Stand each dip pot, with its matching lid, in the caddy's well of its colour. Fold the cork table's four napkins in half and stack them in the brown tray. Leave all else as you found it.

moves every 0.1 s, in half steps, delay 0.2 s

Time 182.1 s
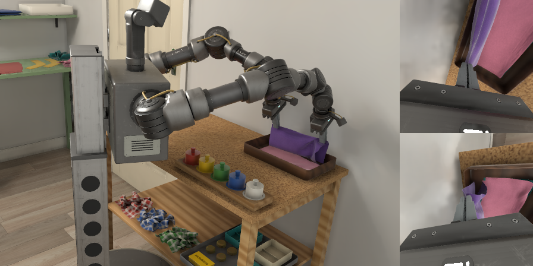C522 R628650615527591533442542431002e560576552 L588650649527591532442542430002e521568658

R482510484 L487514490499504498500
R486510486500504500500 L491512492499504498500
R490508491 L492508494500504500500
R494504492 L496504498
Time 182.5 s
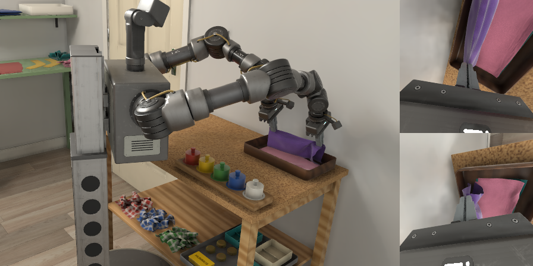C522 R624652612529590532440543433002e561575546 L585653647529591531440542432002e521568661

hold
hold
hold
R504496505500502500500 L504494505501500502500
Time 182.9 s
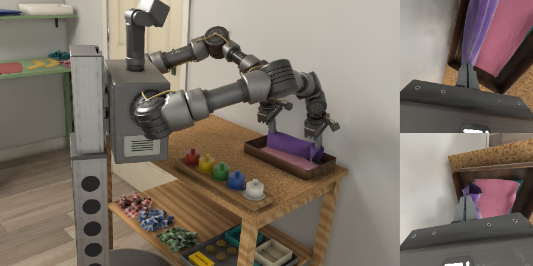C522 R623653611529590531439543433002e561574544 L585654646529591530439542433002e521568661

R506492508501502502500 L508486509503502503500
R508490509503504503500 L512480511503502503500
R509490508503504503500 L513480513503502503500
R509490508503504503500 L513480513504504505500
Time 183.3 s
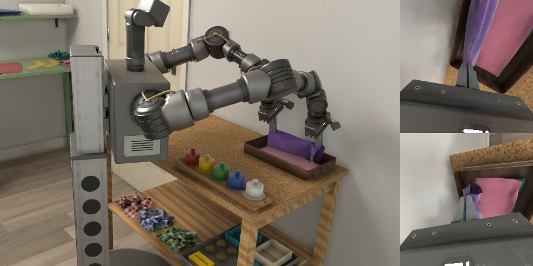C522 R624652612528590532438543434002e561574545 L586652647528591531438542434002e521568661

R509490508503504503500 L513480513505504503500
R508490509503502503500 L513480513504504502500
R510488509503502503500 L513482513503504503500
R510488509503504503500 L513480513504504505500
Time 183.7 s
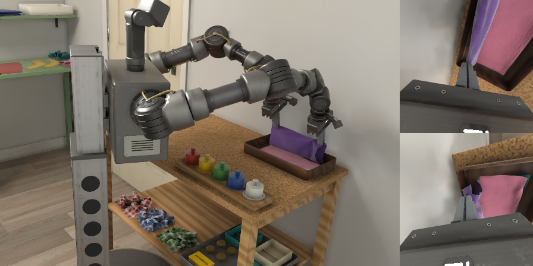C522 R626650613527591533435542437002e561575548 L589648650527591533435542436002e521567659

R510490509503504503500 L513482513505502503500
R509492508503504503500 L516482513505502503500
R509492508503504503500 L516484513504504502500
R509494508504506502500 L514486514504506502500
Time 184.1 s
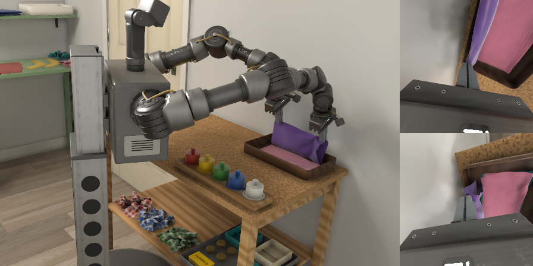C522 R628648615525591534433542439002e560576551 L591644652525590534433542439002e521567656

R506498508504506502500 L513490513503506503500
R505500506 L512492511503504503500
R504500505501502502500 L508496506
L504498505
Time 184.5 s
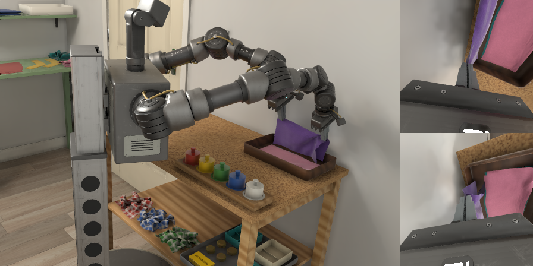C522 R629647617525590535430542443002e560577554 L595642655524590535430541442002e521568653

L501500502500502500500
hold
hold
hold
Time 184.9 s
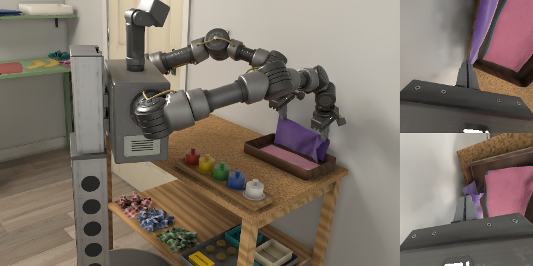C522 R630647617525590535429542443002e560578555 L596641656525590536429542443002e521568652

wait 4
R499506496501502502500 L497504500
R496510493 L495508497503500500500
R491512489 L491512492
R487510487 L487510487
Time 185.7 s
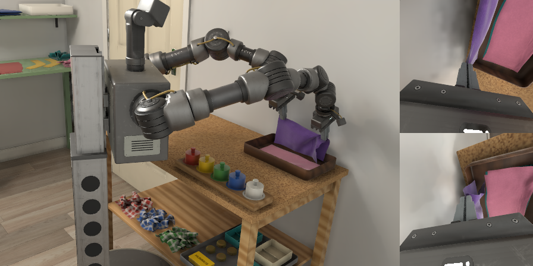C522 R630648617525590536429542443002e560578554 L595642656525590535429542443002e521568652

R484508484 L482508484500498500500
R482508484 L479508484e496488501
R482508484500498500500 L479510484
R482510484 L482510484
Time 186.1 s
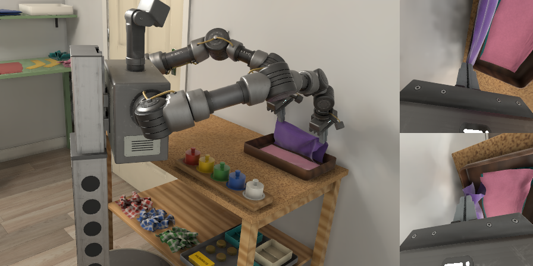C522 R627650615524590536428542444002e561577549 L593644653524590536429542444002e521568652

R483512483499498498500 L480514483497500500500
R483514483 L482518484
R480514483497500497500 L479520484497498497500
R480516483 L479524484497498497500
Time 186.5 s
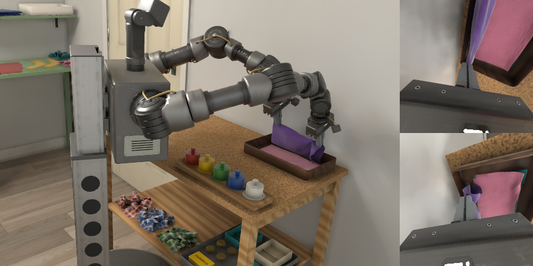C522 R624652611524590536429542443002e562576543 L589646650524590536429542443002e521566653

R482518481497500497500 L479524481
R482518481496500498500 L480524483497500500500
R479518481496500498500 L480524483497500497500
R479518481 L479526484497500497500
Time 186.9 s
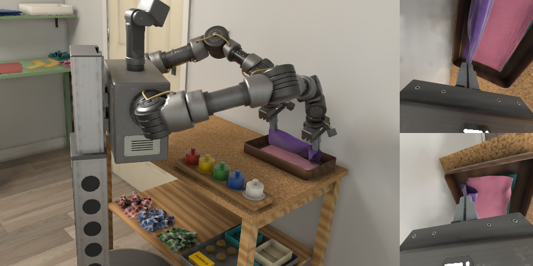C522 R620656608526590535430543442002e562576537 L585651646526590535431542442002e521567656

R480518483497500497500 L477526482497500497500
R482518481497500497500 L479524481496500498500
R480518483497500497500 L480524483
R480518483496500498500 L479524484499500498500
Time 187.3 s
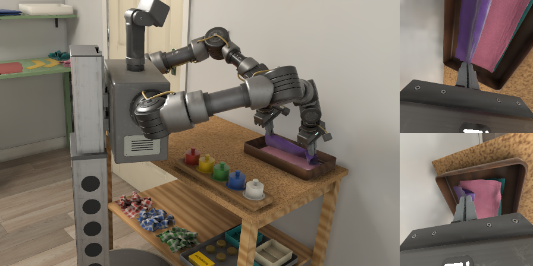C522 R616659604527590533431542441002e562576533 L581656643528590533431543441002e521568658

R480518483496500498500 L477526482497500497500
R480518483 L479524481e502504499
R480518483497500497500 L480524483496500498500e502504496
R482518481497500497500 L480522483e503508497
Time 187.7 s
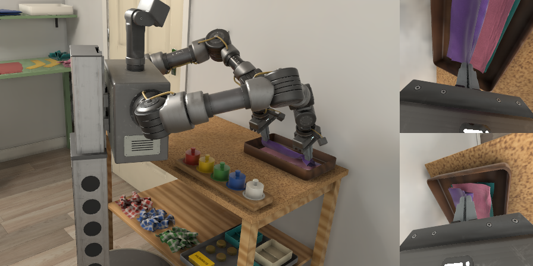C522 R612663601529591531432542440002e562577529 L577661639529590531432543440002e522570658

R483516483 L482520484497500497500e503510500
R484514487497500500500 L484518487
R490510491 L488516492
R491506492499500498500 L489512493
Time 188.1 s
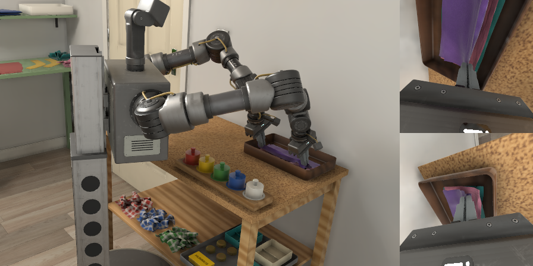C522 R608667597530591530432542440002e563578526 L573666635530591529433542439002e523572658

R496504495499500498500
hold
R500500500
hold
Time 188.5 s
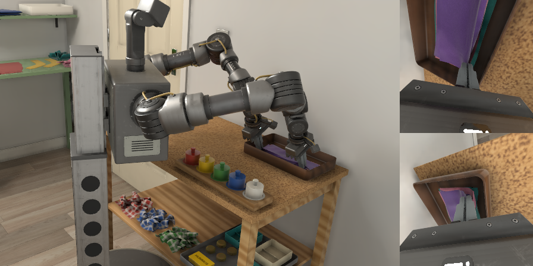C522 R606668596531591529433542439002e563578525 L571669634531591529433543439002e523573657

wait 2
R500498500500500500516 L500500500499498498516
hold
L498500501500500500500
hold
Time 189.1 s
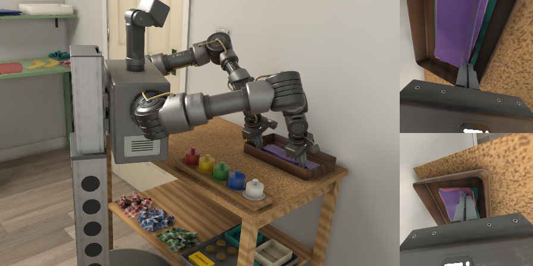C522 R606669596531591529433542439002e563578525 L571668634531590529433543439002e523573658

hold
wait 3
R495488497 L496486495
R490474491 L491472489
R486460486 L486460486
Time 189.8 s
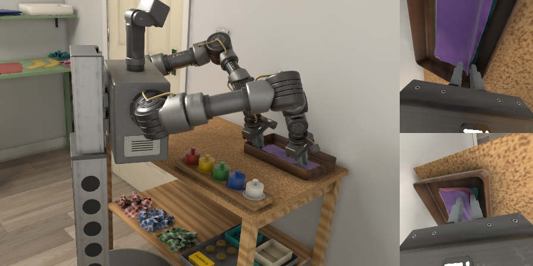C522 R606668596531591528433542439018e563578525 L571669634531591529433543439018e523573658

R484454487 L483456486
R484454487 L484454487
R483458488 L484458490e481458490
R474466493500504503500 L483466498500504503500e482460500
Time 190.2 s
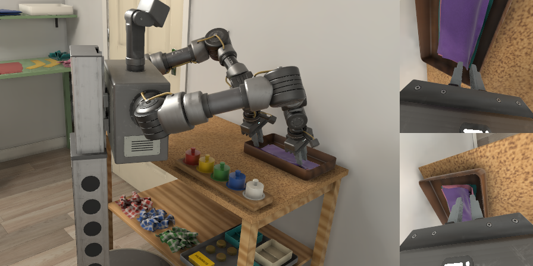C522 R604661593531591529433542439018e561573521 L568661632531590529434543439018e521568657

R462472501498510504500 L481474505499512506500e484468518
R446484514498518507500 L480486519496520508500e488480541
R433494522496526511500 L476494530496526511500
R424500527496530514500 L474496537496528514500
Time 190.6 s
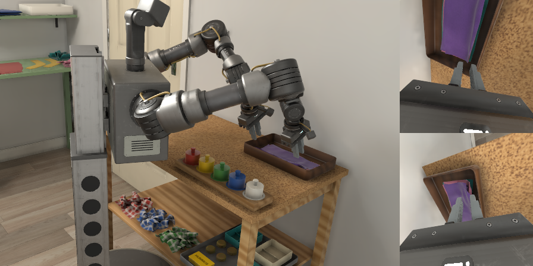C522 R598654592531591528430541441018e558568519 L565654631531591528431541441018e518561658

R419498528496530514500 L472496539496530514500
R415496526496530514500 L471496537496532514500
R415496526496530514500e488476557 L471498537497532513500
R415498526496532514500e486476558 L472498539499532514500
